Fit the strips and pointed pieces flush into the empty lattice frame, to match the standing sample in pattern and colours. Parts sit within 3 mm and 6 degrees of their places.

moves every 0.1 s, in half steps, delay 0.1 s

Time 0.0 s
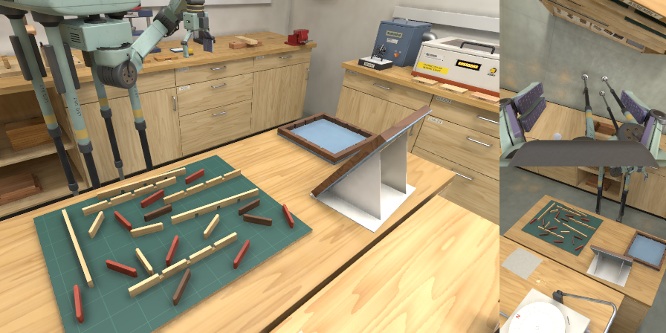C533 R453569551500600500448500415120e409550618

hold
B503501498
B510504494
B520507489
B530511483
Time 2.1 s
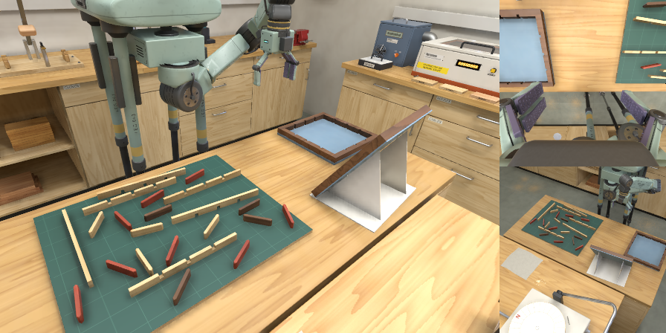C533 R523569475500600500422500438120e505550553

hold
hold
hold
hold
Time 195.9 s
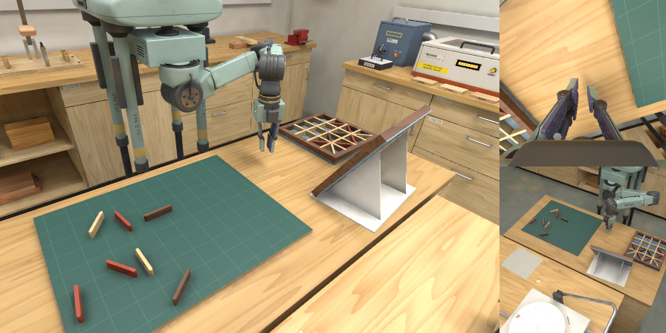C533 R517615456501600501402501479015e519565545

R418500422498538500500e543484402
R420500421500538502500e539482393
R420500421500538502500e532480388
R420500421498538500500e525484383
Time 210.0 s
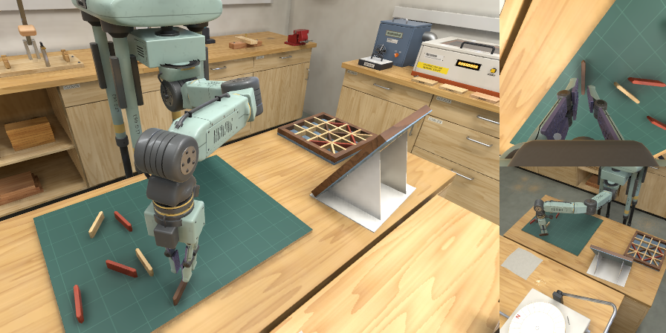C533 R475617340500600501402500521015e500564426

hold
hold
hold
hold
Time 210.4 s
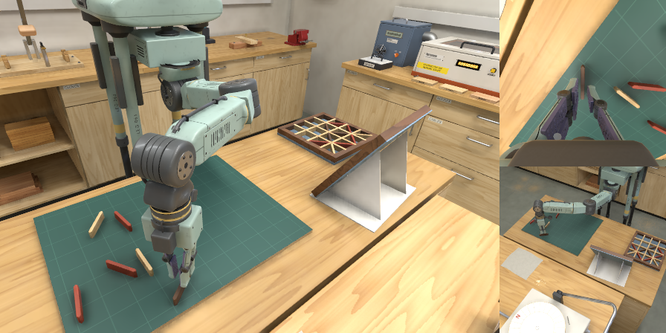C533 R475617339501600500402501521015e498565425

R500514500
R500528500500502500500
R500532500
R500526500
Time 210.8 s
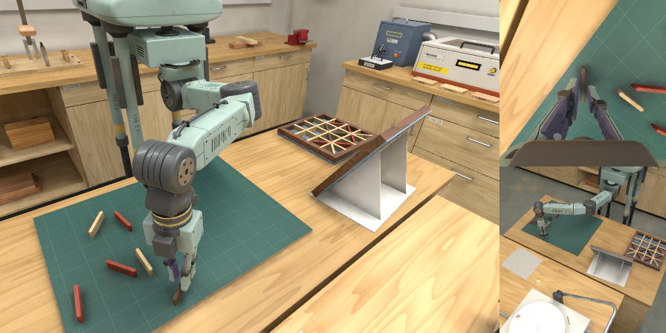C533 R475621339501600500402501521015e499567425

R500516500
hold
R500502500
R500500500500500500485
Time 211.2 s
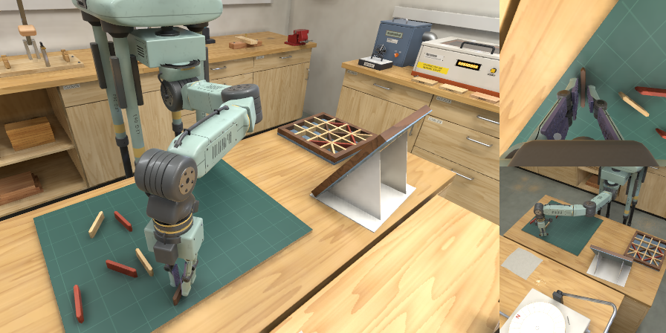C533 R475624338501600500402501521015e500569425

hold
hold
hold
hold
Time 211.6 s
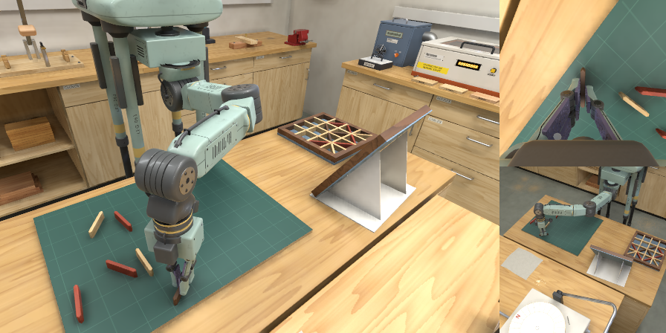C533 R475624338501600500402501521008e500569425

hold
R500496500
R500480500
R503462506500498500500e500476508
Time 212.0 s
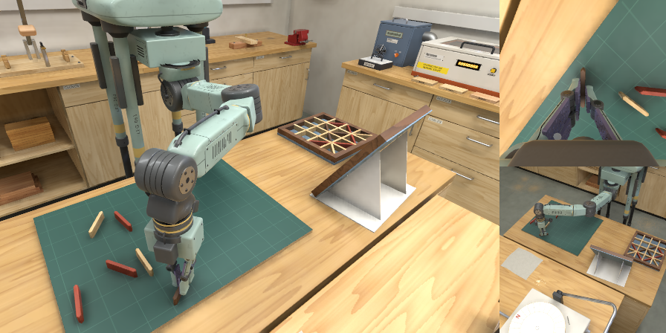C533 R475623339501600500402500521007e500569425

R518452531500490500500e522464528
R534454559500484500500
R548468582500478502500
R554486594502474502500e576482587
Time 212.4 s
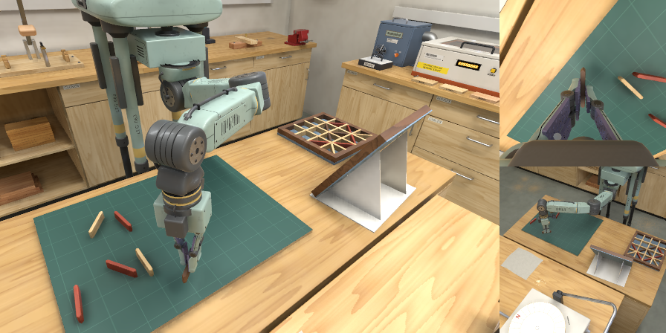C533 R479614347501600499401501514007e504563431

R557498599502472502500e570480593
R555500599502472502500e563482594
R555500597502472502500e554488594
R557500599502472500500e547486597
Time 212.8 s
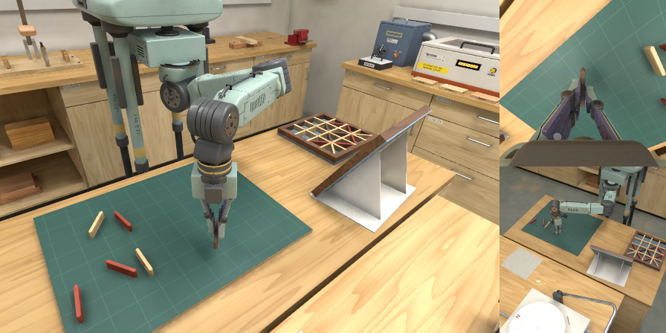C533 R491613367501600500400500494004e519558450

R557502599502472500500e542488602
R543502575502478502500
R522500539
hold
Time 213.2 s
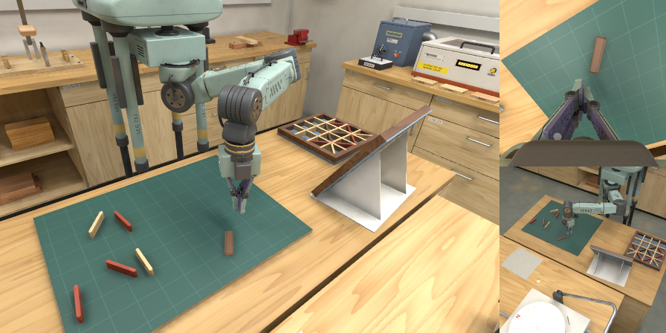C533 R501613385500600499403500477000e527556470

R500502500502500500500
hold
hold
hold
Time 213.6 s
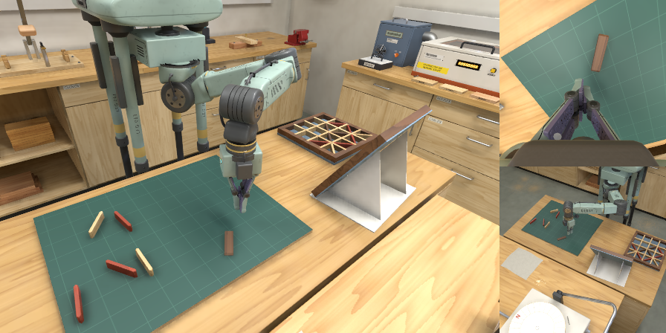C533 R501613385500600500403500477000e528556471

R492500481500506500528
R486502460500514500500
R478510435500520500500
R476516425500524500500
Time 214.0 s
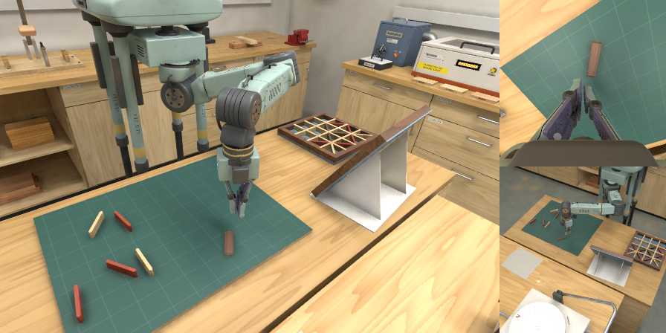C533 R498614377500600501401500485011e526558463

R481526444500518500500e480516447
R490532471498510500500
R498522490
hold
